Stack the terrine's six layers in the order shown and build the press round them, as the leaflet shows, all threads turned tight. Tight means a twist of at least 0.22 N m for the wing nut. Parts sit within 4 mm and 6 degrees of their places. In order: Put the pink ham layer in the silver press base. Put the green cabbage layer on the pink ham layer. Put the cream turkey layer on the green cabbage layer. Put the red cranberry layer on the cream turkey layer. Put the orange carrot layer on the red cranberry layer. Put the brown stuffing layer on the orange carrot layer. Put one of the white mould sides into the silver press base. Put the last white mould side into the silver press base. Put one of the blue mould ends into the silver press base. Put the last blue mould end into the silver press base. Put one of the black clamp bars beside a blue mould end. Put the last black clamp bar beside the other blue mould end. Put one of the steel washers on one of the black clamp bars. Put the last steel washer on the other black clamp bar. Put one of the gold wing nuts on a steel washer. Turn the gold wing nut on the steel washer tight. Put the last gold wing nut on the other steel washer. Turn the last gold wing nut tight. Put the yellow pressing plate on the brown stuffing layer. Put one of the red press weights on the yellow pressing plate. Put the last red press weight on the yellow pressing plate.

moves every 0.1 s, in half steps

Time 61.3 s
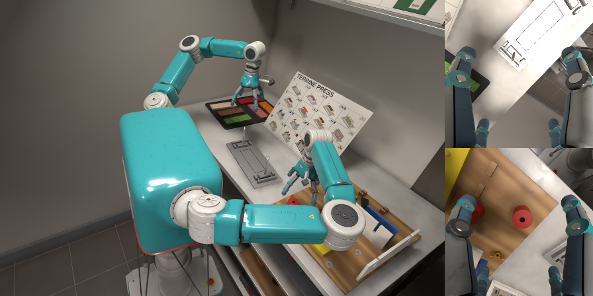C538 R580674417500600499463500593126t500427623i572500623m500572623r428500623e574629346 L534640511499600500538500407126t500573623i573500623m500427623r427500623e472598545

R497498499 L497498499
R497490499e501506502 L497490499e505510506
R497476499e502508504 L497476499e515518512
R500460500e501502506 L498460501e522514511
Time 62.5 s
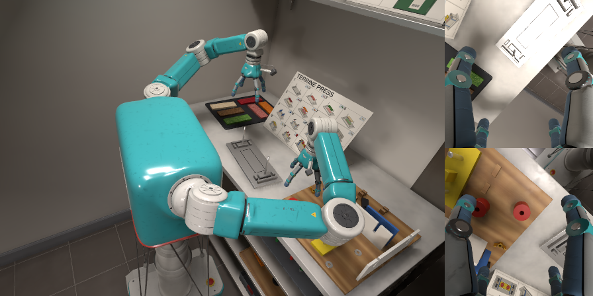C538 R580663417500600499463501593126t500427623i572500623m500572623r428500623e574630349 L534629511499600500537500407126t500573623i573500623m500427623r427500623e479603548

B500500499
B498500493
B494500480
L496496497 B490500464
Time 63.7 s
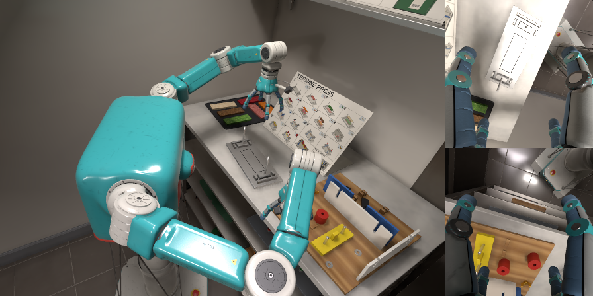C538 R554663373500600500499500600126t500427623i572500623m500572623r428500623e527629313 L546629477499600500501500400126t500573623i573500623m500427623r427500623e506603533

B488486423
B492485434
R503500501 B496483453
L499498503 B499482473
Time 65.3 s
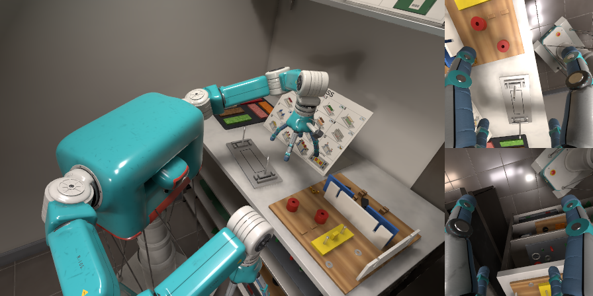C538 R515663324499600500552500585126t500427623i572500623m500572623r428500623e459629289 L563629417499600501448500415126t500573623i573500623m500427623r427500623e558603487

R498498501 B497461426
L499498498 B497458424
B497456425
B498452428
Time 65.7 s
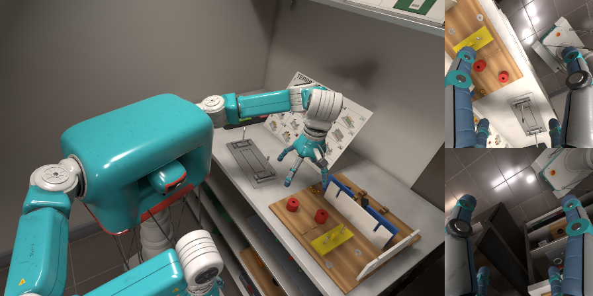C538 R490663310499600500573501569126t500427623i572500623m500572623r428500623e428629290 L561629387500600501427500432126t500573623i573500623m500427623r427500623e574603456

B498449438
B497446445
B497443452
B497440458
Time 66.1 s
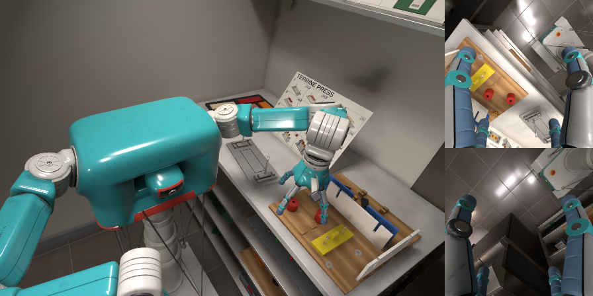C538 R468663302499600500586500551126t500427623i572500623m500572623r428500623e402630297 L554629361500600501414500449126t500573623i573500623m500427623r427500623e582603424

R501498497 B496437463
B496435469
B495433471
B495432467
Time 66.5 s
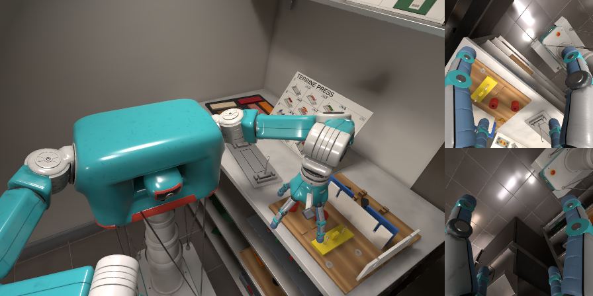C538 R461663300499600500589500545126t500427623i572500623m500572623r428500623e392629301 L551629353500600501411501455126t500573623i573500623m500427623r427500623e583603411

B496432457
B498432453
B501431472
B501430501
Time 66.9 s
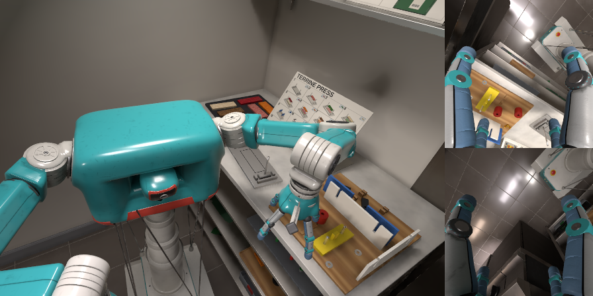C538 R448663299500600500594500535126t500427623i572500623m500572623r428500623e381629308 L543629343500600501406501465126t500573623i573500623m500427623r427500623e582603399

L507496510 B493429519
R502492513 B480432511
B469434516
R496498502 B460435529
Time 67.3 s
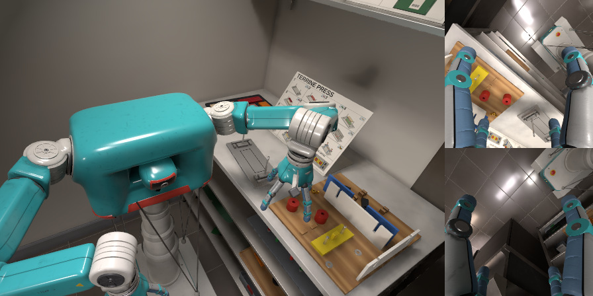C538 R459663312499600500587500549126t500427623i572500623m500572623r428500623e390629309 L546629370500600501413501451126t500573623i573500623m500427623r427500623e578603425

B452437539
L501498506 B446440544
R496496502 L496496505 B442444546
B442447547
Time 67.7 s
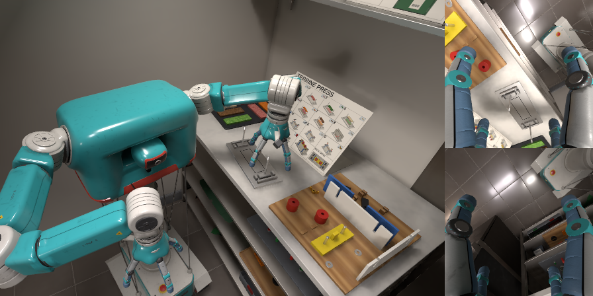C538 R465663339499600500576501565126t500427623i572500623m500572623r428500623e398629321 L539629413500600501424500435126t500573623i573500623m500427623r427500623e560603471

L502498499500498500500 B445450546
B450453540
B456456530
B465459518
